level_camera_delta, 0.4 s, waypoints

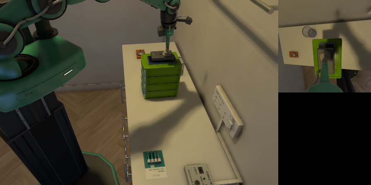R 139 561 879, 7 98 19, 15 17 -97, 0. Camera 1610, 0 69 73, 100 1 0

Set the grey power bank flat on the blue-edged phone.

R502507498501501499500
